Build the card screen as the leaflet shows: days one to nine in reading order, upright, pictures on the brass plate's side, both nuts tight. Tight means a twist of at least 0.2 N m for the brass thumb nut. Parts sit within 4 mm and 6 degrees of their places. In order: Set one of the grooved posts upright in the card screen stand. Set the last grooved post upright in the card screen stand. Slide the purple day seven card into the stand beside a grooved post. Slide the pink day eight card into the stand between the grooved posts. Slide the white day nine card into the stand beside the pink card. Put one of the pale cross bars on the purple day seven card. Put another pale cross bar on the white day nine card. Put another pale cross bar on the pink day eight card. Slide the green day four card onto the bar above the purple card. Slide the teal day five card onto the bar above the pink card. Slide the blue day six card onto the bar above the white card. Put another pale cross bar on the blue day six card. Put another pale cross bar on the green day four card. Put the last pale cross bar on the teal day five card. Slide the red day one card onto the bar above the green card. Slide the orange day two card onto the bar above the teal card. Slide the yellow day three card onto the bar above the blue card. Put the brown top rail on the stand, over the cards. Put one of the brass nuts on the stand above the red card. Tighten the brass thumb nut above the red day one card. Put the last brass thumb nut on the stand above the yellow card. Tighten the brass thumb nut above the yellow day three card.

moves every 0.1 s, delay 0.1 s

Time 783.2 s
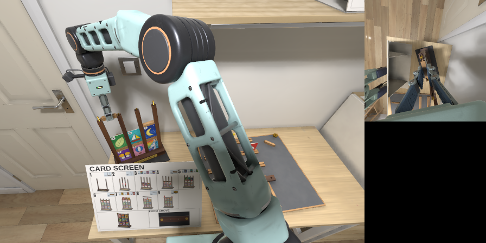C546 R429623374496600498457500590012e496535318

R499502500501500498500
hold
hold
R500513499
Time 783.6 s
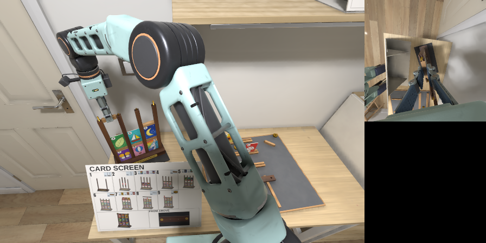C546 R428624373501600501457500590012e493537318

R500526499
R500535500
R500536500
R500535500
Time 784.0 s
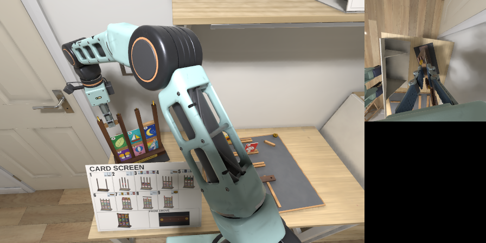C546 R429634373501600500457501590012e493539319

R499529500500500501500
R500522500
R500514500
hold
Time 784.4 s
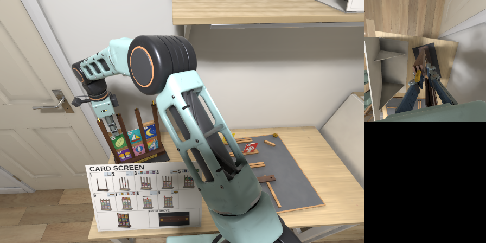C546 R428647373501600500457500590012e491543322

R500502500
R500500500
hold
R500500500500500500514
R500500500500500500512
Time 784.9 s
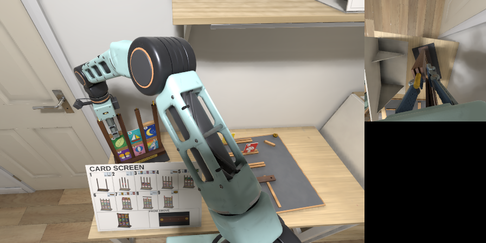C546 R429648373501600500457500590012e491543322

hold
hold
hold
hold
R501488498e505494499
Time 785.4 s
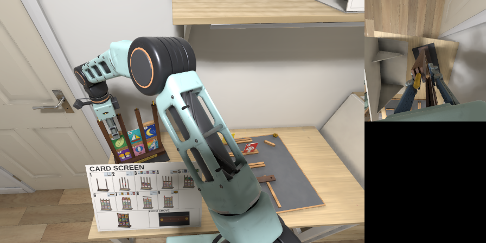C546 R429648373501600500457500590024e491543322

R504476493e509486494
R515475478500501500500e516472484
R527485466500502500500e522465478
R539495473500505500500
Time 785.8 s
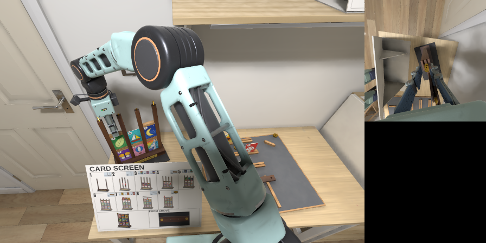C546 R432641368501600500457500590024e495537318

R549503487499507499500
R554510500499508499500
R554513508499508500500
R552514511499508500500
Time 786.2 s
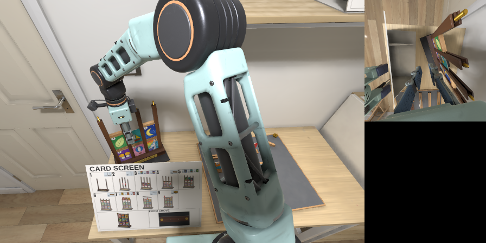C546 R454642362501600501467500594024e509524311

R551515513499508500500
R552515514500508499500
R552515514500508499500e521500507
R552515514500508499500
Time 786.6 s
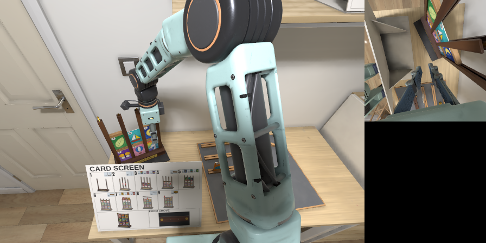C546 R474648367500600500477500597024e515523312

R552515514500508500500
R551515515500508500500
R552515515500508500500
R551514515500508500500
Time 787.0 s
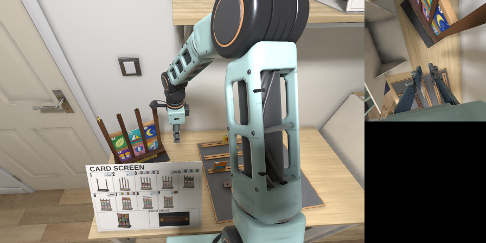C546 R496655373500600500490501599024e524524316

R551514515500508499500
R552514516500508499500e523510512
R552515515500508499500
R553514516501508500500
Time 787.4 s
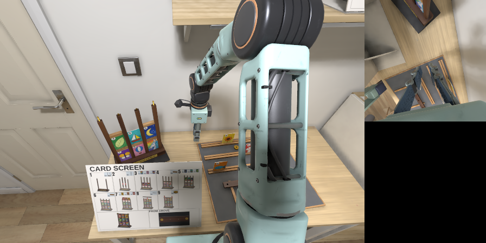C546 R519661380500600499502501600024e533528321

R552514516501508500500
R551513516500508500500
R551513516500508499500
R552513516501508499500
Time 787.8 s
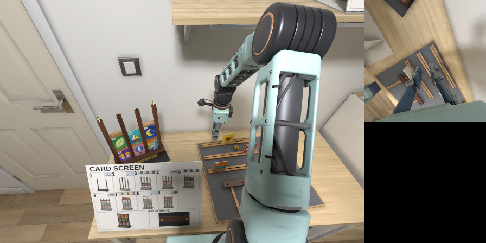C546 R541667387500600499514501599024e543534326

R551513516501508500500e526519509
R552513517500509500500e528522509
R551513516500508500500e525523509
R551513514501508499500e524524508
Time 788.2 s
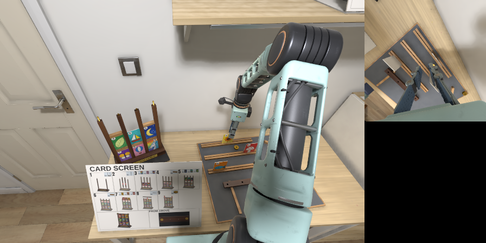C546 R563673394500600499526501596024e555543331

R551514513501508499500
R551516511501508500500
R552517510501508500500
R552518508500508499500
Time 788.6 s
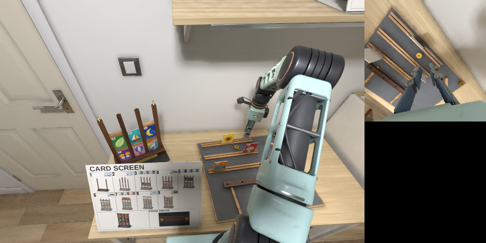C546 R586679400499600499538501593024e566555334

R552519506500508499500
R548519504501507499500
R547518502501507499500
R538515501501505500500
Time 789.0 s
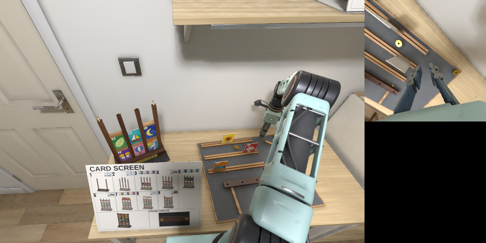C546 R608687402500600498548502588024e575571336

R531514501
R522510500501501499500
R514506500
R507502500
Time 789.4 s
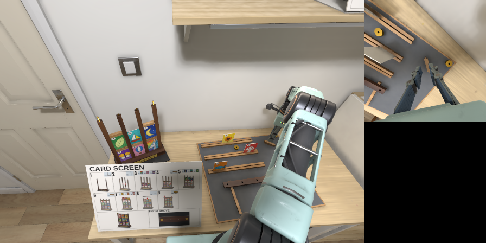C546 R622693403499600499553501585024e581585336

hold
hold
hold
hold
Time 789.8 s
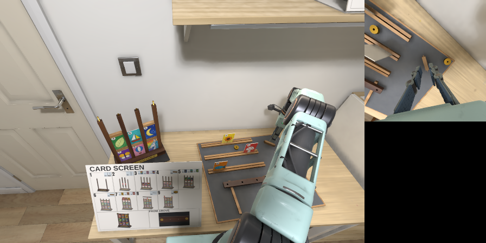C546 R624694403500600499553501585024e582586336

R499509501
R499519502
R500523501
R500520501
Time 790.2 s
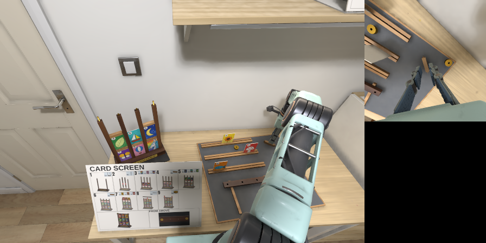C546 R624698403500600499553501585024e582590336

R500515500
R500510500
R501505500
hold
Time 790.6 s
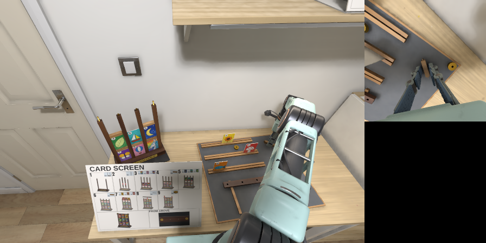C546 R624705403500600499553501585024e581597336

hold
hold
R500500500500500500476
hold
hold
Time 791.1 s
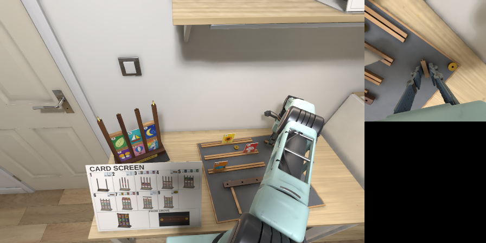C546 R624705403500600499553500585023e581597336

hold
hold
hold
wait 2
R500487500
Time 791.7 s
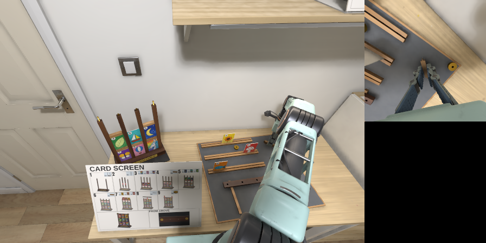C546 R624705403500600499553500585012e581597336

R497474501
R485466500500497500500
R471467498499494501500e491451498
R460468497499493501500e488450497
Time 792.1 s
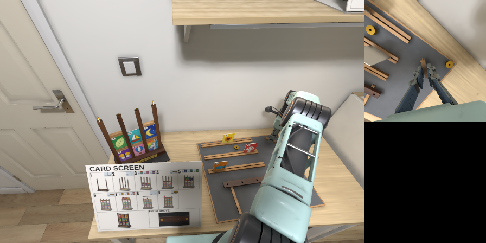C546 R621696403500600500551500586012e580586336

R454472497499493502500
R452477495499493502500
R452479493499492502500
R451480491500492501500
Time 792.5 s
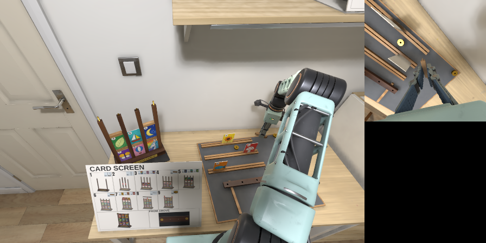C546 R603684401499600499542501591012e574565335

R450481490500493501500
R450483490499493502500
R450483490499492502500e482475492
R450483489499492502500e482476491
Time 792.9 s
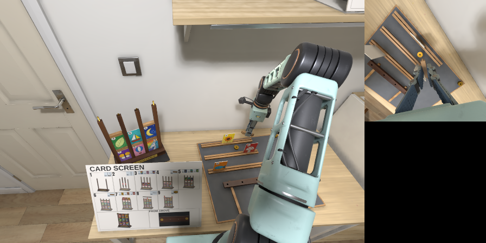C546 R581675397498600500531501595012e564550332

R451483488499493501500e481478491
R450483488499493502500e480479491
R451484488499492502500e479481491
R450484488499492501500e480482491
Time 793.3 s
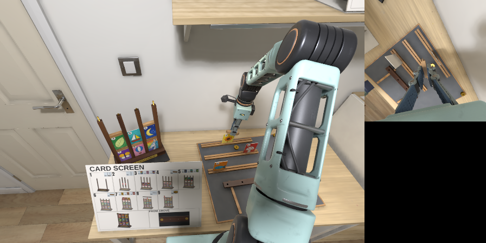C546 R560668392496600499520502598012e555539328

R450484488500493501500e480483490
R451484488500493502500
R450484487499492502500
R450484487499492501500
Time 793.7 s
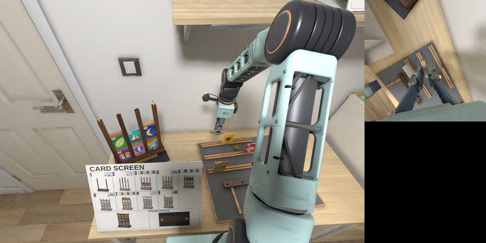C546 R538661387495600499509502600012e546532323

R450484487499493501500
R450484486500493501500
R451485487500492501500
R451484488500492502500e486493492
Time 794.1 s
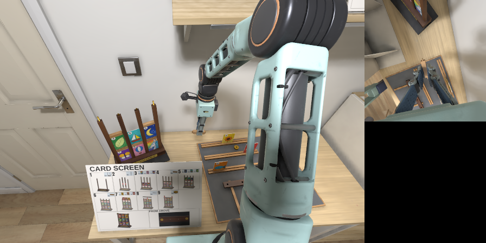C546 R516654381494600498498502600012e537526318

R450482488499492502500e487494493
R452482488499493501500e486495493
R451480490500493501500
R453479491500493501500
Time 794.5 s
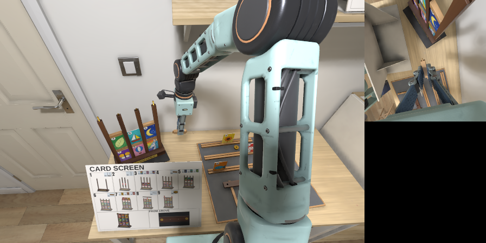C546 R495646376493600497486502599012e530523315

R453477493500493502500
R453474495500492502500
R456471497500492501500
R459468501500493501500
